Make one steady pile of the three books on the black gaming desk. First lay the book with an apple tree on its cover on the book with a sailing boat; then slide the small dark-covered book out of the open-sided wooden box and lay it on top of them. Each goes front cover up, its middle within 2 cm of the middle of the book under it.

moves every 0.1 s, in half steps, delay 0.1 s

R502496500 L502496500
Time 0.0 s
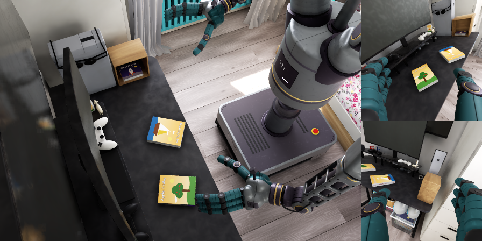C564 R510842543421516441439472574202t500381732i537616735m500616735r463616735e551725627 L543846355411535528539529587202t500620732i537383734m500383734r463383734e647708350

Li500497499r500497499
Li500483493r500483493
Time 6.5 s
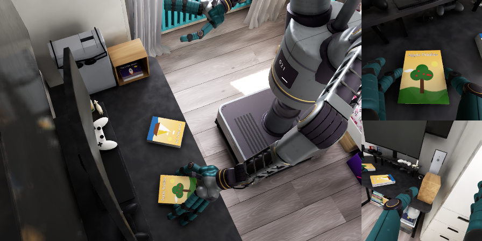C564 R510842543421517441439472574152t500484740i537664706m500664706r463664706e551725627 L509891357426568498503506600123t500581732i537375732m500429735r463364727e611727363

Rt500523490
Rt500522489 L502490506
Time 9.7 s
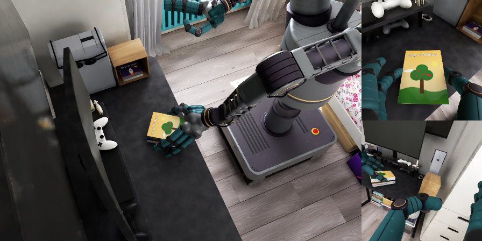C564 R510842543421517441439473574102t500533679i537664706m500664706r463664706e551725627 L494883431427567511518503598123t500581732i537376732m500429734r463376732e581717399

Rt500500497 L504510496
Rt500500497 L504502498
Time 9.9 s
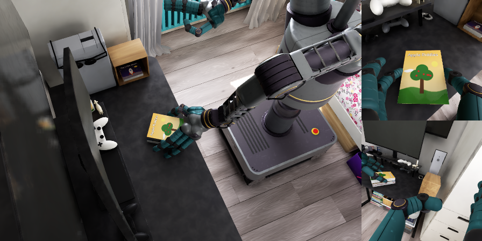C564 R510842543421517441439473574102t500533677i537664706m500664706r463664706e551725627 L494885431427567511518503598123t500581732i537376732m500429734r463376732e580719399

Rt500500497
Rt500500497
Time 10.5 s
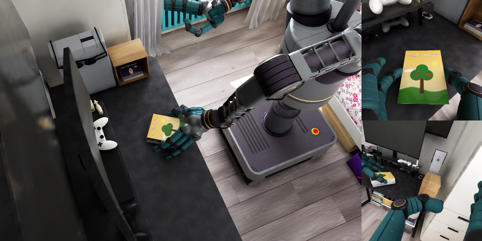C564 R510842542421518441438474574102t500534672i537664706m500664706r463664706e550724626 L494885431427567511518504598125t500582732i537376732m500428735r463376732e580719399

R505500454502498478500t500500497 L502494498t500501500m500499500
R504502442502498472500t500500497 Lt500502500m500499499
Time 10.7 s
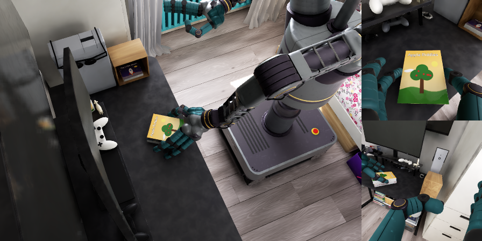C564 R510843539422522441437477574102t500534670i537664706m500664706r463664706e549720623 L494885430427567511518504598127t500583732i537376732m500427735r463376732e580719399

R505502434502498466500t500500497 L502492500t500502501m500498500
R505504428503496462500 L504484498t500512501i500483492m500487500r500484492
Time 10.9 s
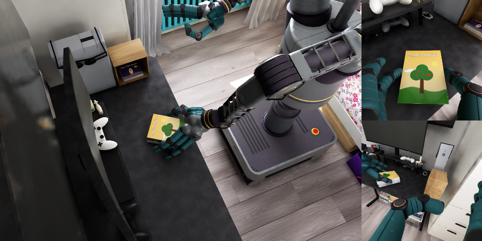C564 R511844533426530440434484574102t500534669i537664706m500664706r463664706e547714618 L494885430427567511518503598129t500584732i537376732m500426734r463376732e580719399

R505502426503496460500 L506468498t500517501i500478488m500478500r500478488
R503504426505496462500 L510450497t500518500i500478487r500478487
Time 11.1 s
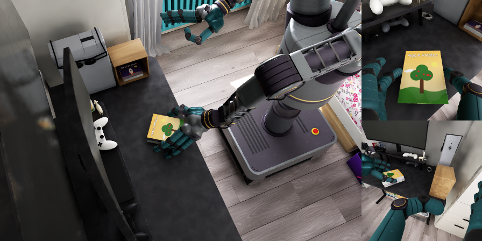C564 R511846523433543440432497573102t500534667i537664706m500664706r463664706e545706611 L494882430427567511517503598150t500593733i537363726m500415735r463363726e581716398

R505502426505496462500e497420430 L516434497t500511499i500479486r500479486e518442501
R505502426505496462500e501424432 L519432491500504500500t500505499i500481486m500497500r500483487
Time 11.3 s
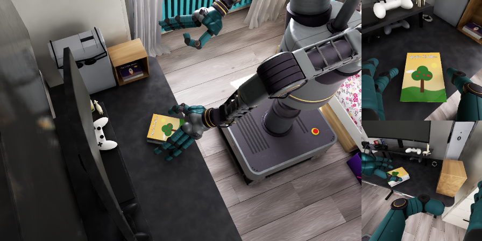C564 R511847517438549439431503573102t500534667i537664706m500664706r463664706e544698604 L495878430427567511517503598166t500601733i537354720m500406735r463354720e583710399

R505502426505496460500e505430434 L521444487502514500500t500500499r500486489
R503504426505496462500 L524456478502524498500t500497499i500493494
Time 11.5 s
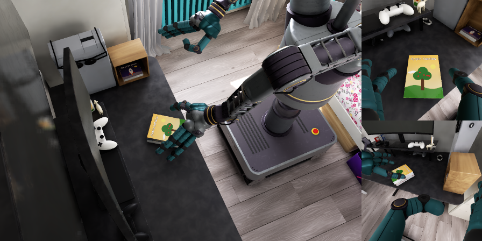C564 R512848509446558439432513572102t500534667i537664706m500664706r463664706e545692598 L497871430427567512519503598171t500604732i537341711m500405735r463342712e587704396

R501504426505496462500 L526462468504534498500t500496500
R501504432504496466500 L528464468504536498500t500496500i500498498
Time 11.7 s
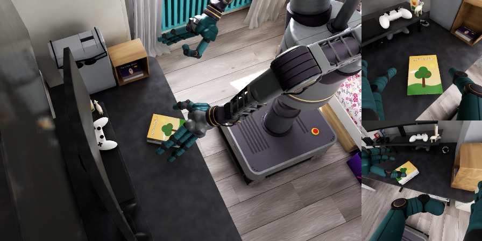C564 R513849501455565439434522572102t500533667i537664706m500664706r463664706e545687592 L499867427429568519528503596168t500601732i537338708m500405735r463337708e594702388

R498502444504496470500 L528470468504532500500r500499499
R497502456502496474500e498500494 L526472476504528500500
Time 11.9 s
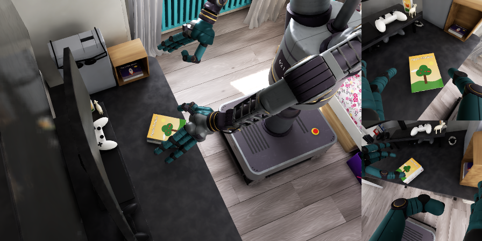C564 R513851493467572439438532572102t500533667i537664706m500664706r463664706e545685589 L502863424433568530542502591166t500599732i537337707m500405735r463336707e603701379

R494502468502496478500e495512510 L522474477504524500500e584530416
R494504474501498482500e493522516 L520476477504520500500e567528437
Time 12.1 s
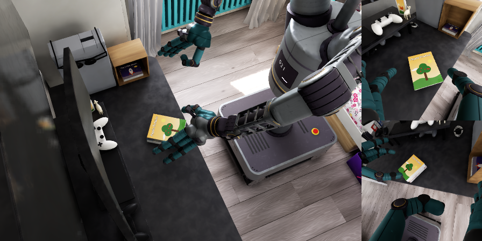C564 R512851490472575439440536571102t500534667i537664706m500664706r463664706e545685590 L504861422435568534548502588165t500598732i537336707m500405735r463336707e611703371

R492504475501498484500 L516480479502518500500
R494506475501498484500 L516484479502516500500
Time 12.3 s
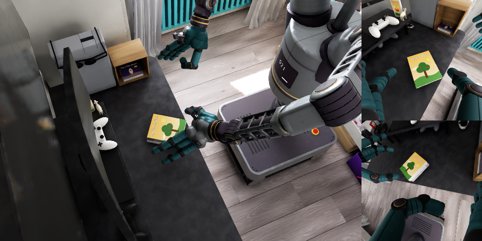C564 R512852486479577440443540572102t500534667i537664706m500664706r463664706e544688592 L506858419439568539555502583165t500598732i537336706m500405735r463336706e617704367

R490504475499498484500 L515482483504518500500e493488510
R484510469502498478500 L519480481502520498500e478476527
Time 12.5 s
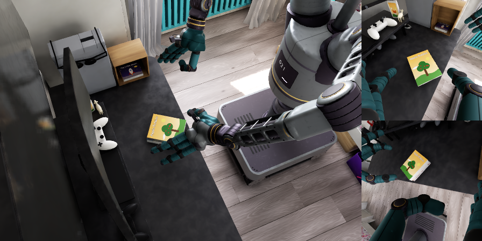C564 R511853484483579440445542572102t500534667i537664706m500664706r463664706e543691594 L507857418440568542559502581165t500598732i537336706m500405735r463336706e617702367

R477514462504498474500 L521480481502520498500e472476532
R469516458511498481500e465554478 L515484485500514498500
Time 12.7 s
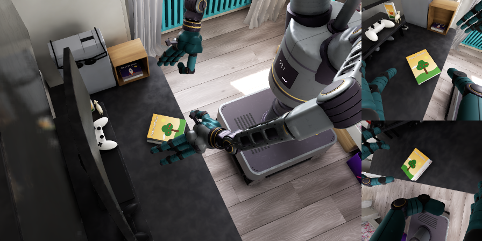C564 R510855480491580441448547572102t500533667i537664706m500664706r463664706e541699598 L509855416444568547565501576165t500598732i537336706m500405735r463336706e616699370

R465520455519498491500e461516423 L511492491500510498500
R459522451526500498500e458500389 L506494494
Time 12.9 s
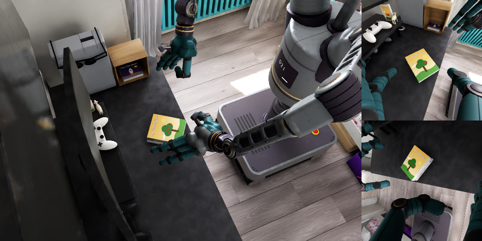C564 R506857476497584445451547574102t500534667i537664706m500664706r463664706e537702592 L511854415446568550568501573165t500598732i537336706m500405735r463336706e614697372

R443530454532500498500e457502369
R429536459536500497500e456516355 L502496498500502500500
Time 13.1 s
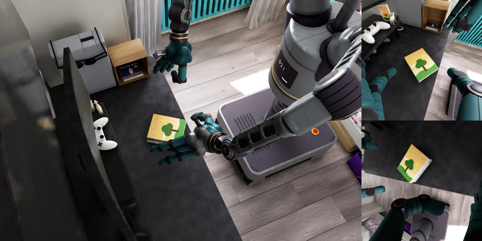C564 R501860472499589454452540578102t500533667i537664706m500664706r463664706e533704581 L511853414447568551569500572165t500598732i537336706m500405735r463336706e614697372

R418540464538500495500e458536351 L502498500
R412542468540500497500e464548351
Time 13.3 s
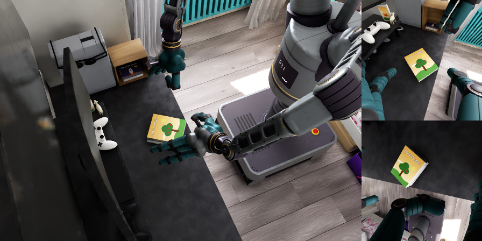C564 R491866468504595468453530583102t500534667i537664706m500664706r463664706e528708568 L511853414448568551570500572165t500598732i537336706m500405735r463336706e613697373

R416542470540500497500e470564350
R424540475538500499500e480570354
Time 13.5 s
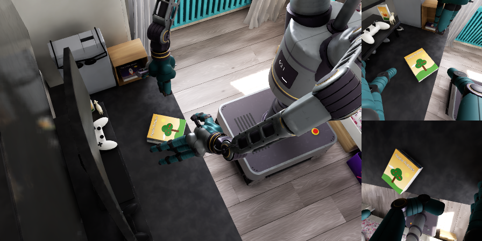C564 R484870466506597478454522586102t500534667i537664706m500664706r463664706e525716554 L511854414448568551570500572165t500598732i537336706m500405735r463336706e614697373

R437536486532498502500
R452534501528496506500
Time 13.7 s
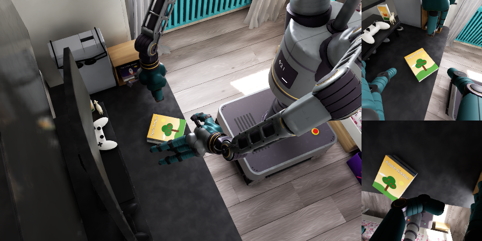C564 R476874464510599491454513588102t500534667i537664706m500664706r463664706e523723542 L511854414448568551570500572165t500598732i537336706m500405735r463336706e614697373

R464536522524494508500
R474538532519494509500
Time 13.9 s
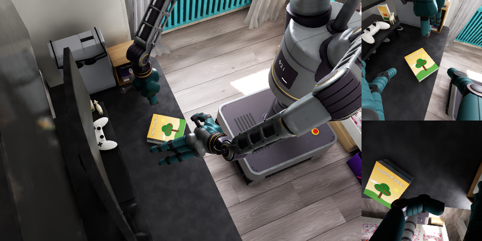C564 R471879465510599502452503588102t500534667i537664706m500664706r463664706e523729534 L511853414448568551570500572165t500598732i537336706m500405735r463336706e614697373

R480534535515494509500
R488526529512494507500
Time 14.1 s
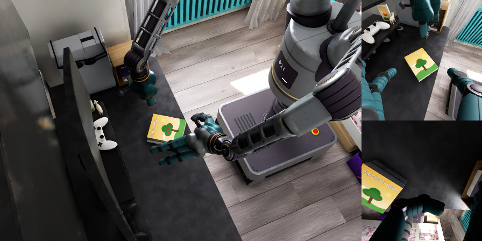C564 R469882468508599507451498587102t500534667i537664706m500664706r463664706e523732531 L511853414448568551570500572165t500598732i537336706m500405735r463336706e614697373

R493512518
hold
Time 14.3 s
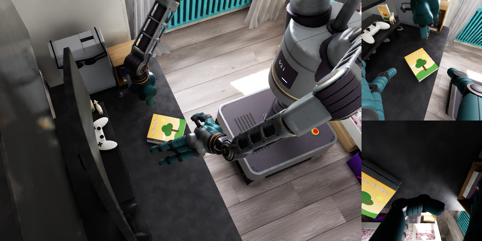C564 R468885471507599510449495586102t500534667i537664706m500664706r463664706e523733530 L511853414448568551570500572165t500598732i537336706m500405735r463336706e614697373

hold
hold
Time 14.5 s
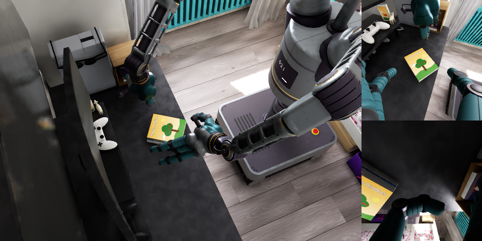C564 R467885471506599510449494586102t500534667i537664706m500664706r463664706e523732530 L511853414448568551570500572165t500598732i537336706m500405735r463336706e614697373

hold
hold
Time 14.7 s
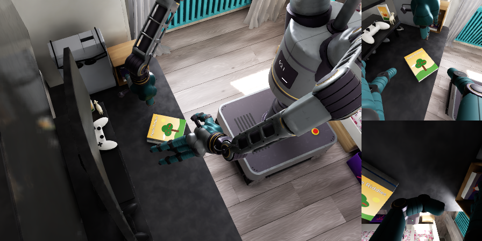C564 R468885471506599511449494586102t500534667i537664706m500664706r463664706e523732530 L511853414448568551570500571165t500598732i537336706m500405735r463336706e614697373

R502498504
L502496504
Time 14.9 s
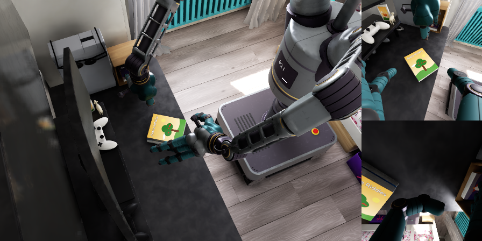C564 R467885471506599511449494586102t500534667i537664706m500664706r463664706e523732530 L511853414448568551570500571165t500598732i537336706m500405735r463336706e613697373

hold
R500496502
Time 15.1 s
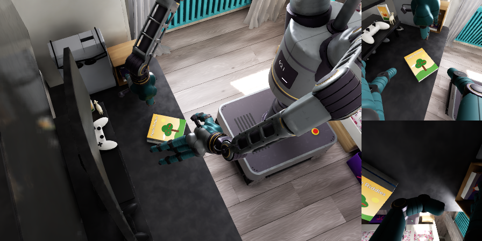C564 R467885471506599511449494586102t500534667i537664706m500664706r463664706e523732530 L511853414448568551570500571165t500598732i537336706m500405735r463336706e613697373

hold
hold
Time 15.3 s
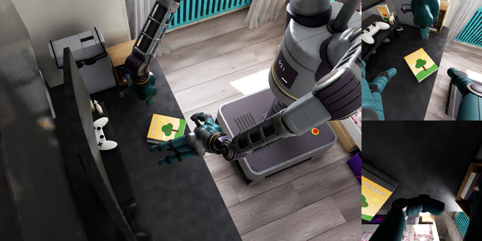C564 R467885471506599511449494586102t500534667i537664706m500664706r463664706e523732530 L511853414448568551570500572165t500598732i537336706m500405735r463336706e613697373

R494508522506492496500
R480524553517482491500
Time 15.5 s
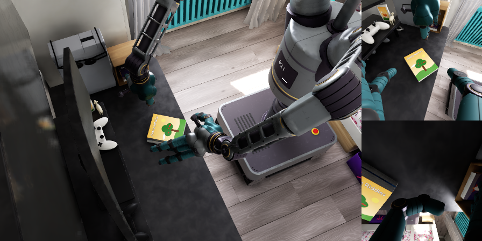C564 R467885473506599512447493585102t500534667i537664706m500664706r463664706e523734530 L511853414448568551570500571165t500598732i537336706m500405735r463336706e613697373

R471532572519478487500
R467528574515482489500
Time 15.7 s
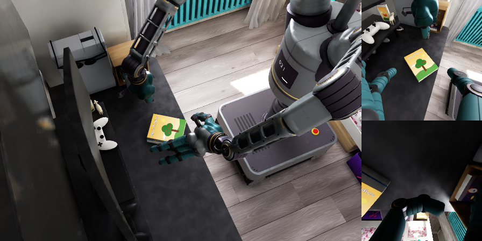C564 R464889480510598520440490580102t500533667i537664706m500664706r463664706e523741528 L511853414448568551570500572165t500598732i537336706m500405735r463336706e614697373

R469518566508490495500
R476512550
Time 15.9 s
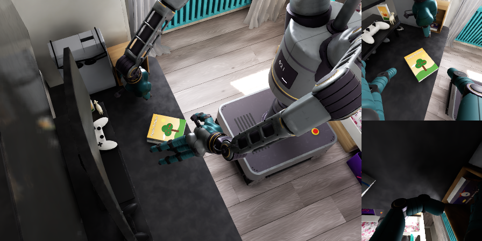C564 R460891487512597523437490577102t500534667i537664706m500664706r463664706e523747528 L511854414448568551570500572165t500598732i537336706m500405735r463336706e614697373

R486512533
R493518516502500502500
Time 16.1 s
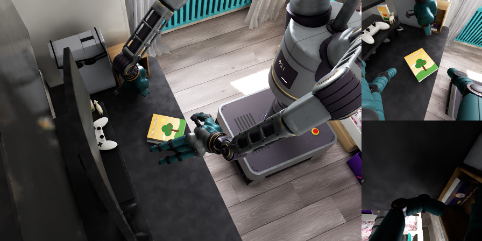C564 R458893491512597523436490577102t500534667i537664706m500664706r463664706e523749529 L511853414448568551570500572165t500598732i537336706m500405735r463336706e614697373

R500518506
R502514502
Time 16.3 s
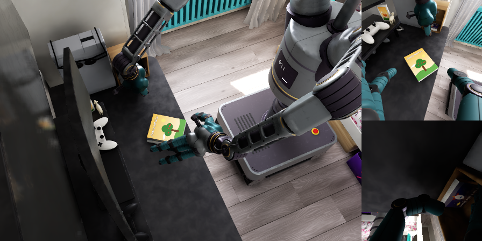C564 R458895491513596524437490577102t500534667i537664706m500664706r463664706e523752529 L511853414448568551570500572165t500598732i537336706m500405735r463336706e614697373

R508506501e503508486
R518502497
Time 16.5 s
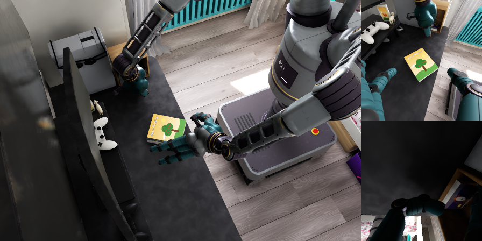C564 R458897492512596524437489576102t500534667i537665705m500664706r463664706e523751528 L511853414448568551570500571165t500598732i537336706m500405735r463336706e613697373

R526496494i500498502
R529494492i500497503
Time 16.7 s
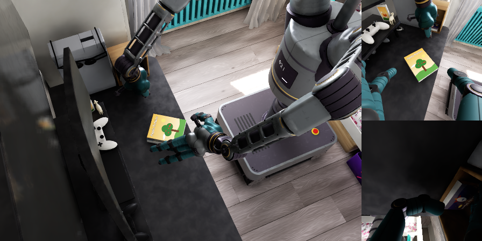C564 R461897491511596524436488576102t500534667i537665705m500664706r463664706e523749528 L511853414448568551570500571165t500598732i537336706m500405735r463336706e613697373

R527494492i500497502
R523494492i500499500
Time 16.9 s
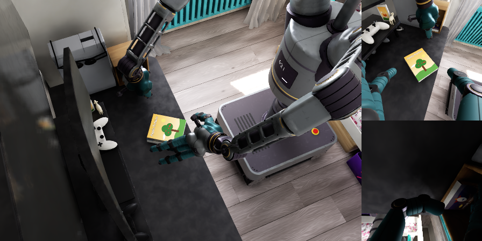C564 R463897490511596524436488576102t500534667i537663707m500664706r463664706e523747529 L511853414448568551570500571165t500598732i537336706m500405735r463336706e613697373

R511490489498504502500i500501498
R497484486495510508500i500503498
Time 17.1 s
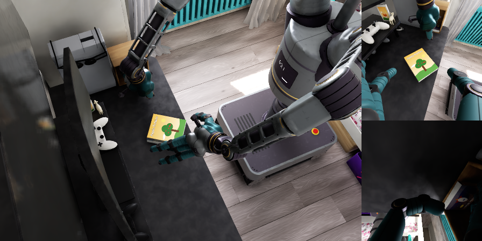C564 R465896489511597524437488577102t500534667i537663706m500664706r463664706e523745529 L511853414448568551570500571165t500598732i537336706m500405735r463336706e613697373

R489482491491516513500
R484486499489520515500i500500501
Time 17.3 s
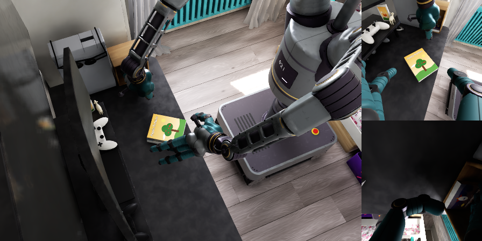C564 R463895487507597521442487581102t500534667i537666705m500664706r463664706e523742530 L511853414448568551570500571165t500598732i537336706m500405735r463336706e613697373

R486490505491516513500
Ri500498501
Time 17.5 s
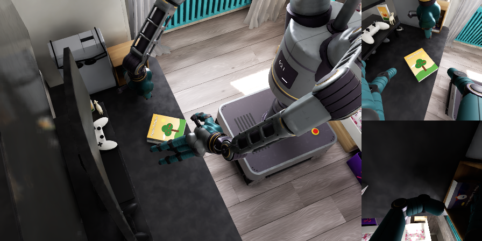C564 R461894487503598518448486585102t500534667i537665706m500664706r463664706e522738533 L511853414448568551570500571165t500598732i537336706m500405735r463336706e614697373

R500496500498502502500i500499500
hold
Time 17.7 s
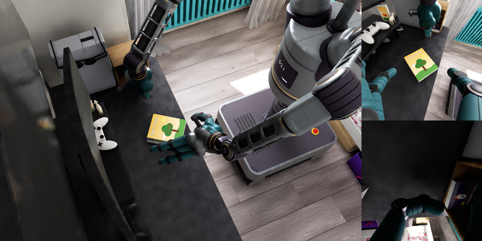C564 R461894487503599517449487585102t500534667i537663707m500664706r463664706e522738533 L511853414448568551570500572165t500598732i537336706m500405735r463336706e613697373

R502496500
R498498504498504504500
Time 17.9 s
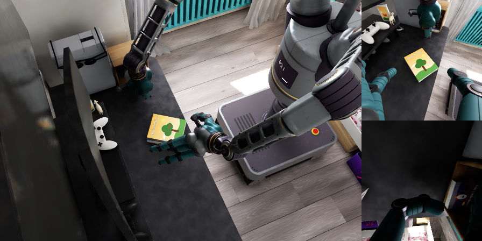C564 R461894487503599517449487585102t500534667i537664706m500664706r463664706e522738533 L511853414448568551570500571165t500598732i537336706m500405735r463336706e613697373

R489500509495510510500
R483502515495514512500
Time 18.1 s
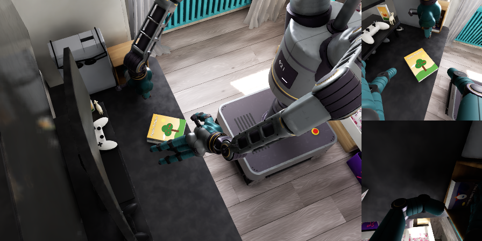C564 R459895488499599515454486588102t500534667i537664706m500664706r463664706e522737534 L511853414448568551570500571165t500598732i537336706m500405735r463336706e613697373

R483502517495514514500
R488504523495510512500
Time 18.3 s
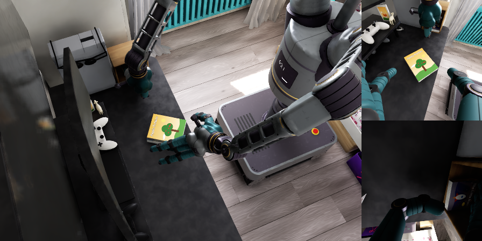C564 R457895489497599514458486590102t500534667i537664706m500664706r463664706e522735535 L511853414448568551570500572165t500598732i537336706m500405735r463336706e613697373

R502504530
R506506530
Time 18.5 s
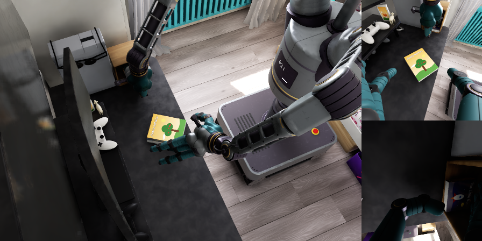C564 R457896492494599513460486591102t500534667i537664706m500664706r463664706e522734538 L511853414448568551570500571165t500598732i537336706m500405735r463336706e613697373

R503510518
R502516504
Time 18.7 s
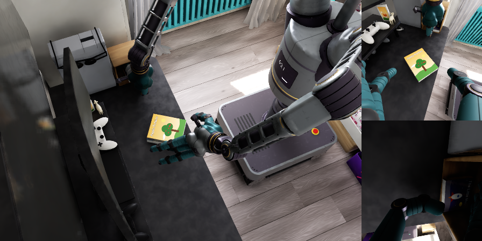C564 R457898494494599513460486591102t500534667i537664706m500664706r463664706e522734539 L511853414448568551570500572165t500598732i537336706m500405735r463336706e613697373

R502516500i500500501
R504510494498502500500
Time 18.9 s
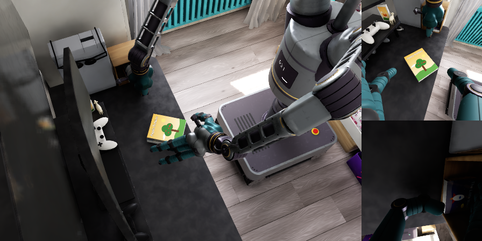C564 R457899494494599513460486591102t500534667i537664706m500664706r463664706e522736539 L511853414448568551570500572165t500598732i537336706m500405735r463336706e613697373

R509502487496500500500e499514490
R516496473492500497500r500497502e500508496
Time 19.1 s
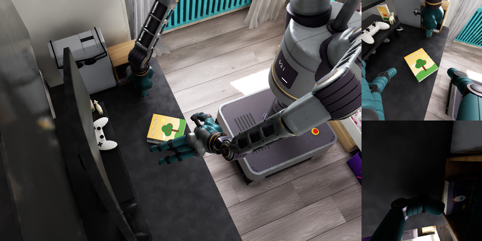C564 R457900493494599513460486591104t500534667i537665706m500665705r463666704e522736538 L511853414448568551570500571165t500598732i537336706m500405735r463336706e613697373

R521488457486500495500i500502497m500497502r500495504
R524476450480500493500i500503496r500493506
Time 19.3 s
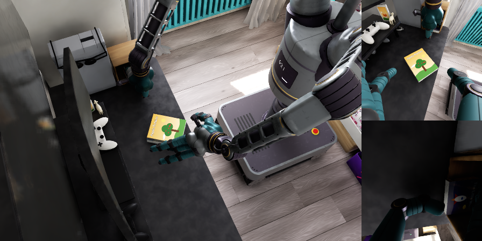C564 R459899489496599510460489591104t500533667i537665705m500665705r463666704e522735538 L511853414448568551570500571165t500598732i537336706m500405735r463336706e613697373

R526466446475500490500i500502498m500495504r500491508
R526462446471500488500i500499500m500495504r500493506
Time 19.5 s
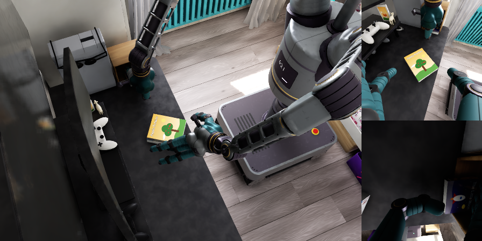C564 R462896483498600503460496591102t500534667i537666704m500663706r463664706e522734541 L511853414448568551570500571165t500598732i537336706m500405735r463336706e613697373

R524462450471500488500i500498502r500494506
R523468454473500488500m500496504r500499502
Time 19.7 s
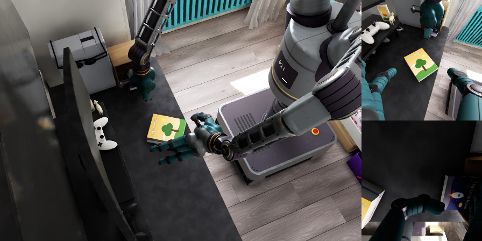C564 R465891476503600492460508591099t500534667i537664705m500660708r463659710e522733546 L511853414448568551570500571165t500598732i537336706m500405735r463336706e613697373

R527474458475498488500m500499502r500503498
R532480466481492491500m500502499r500504496
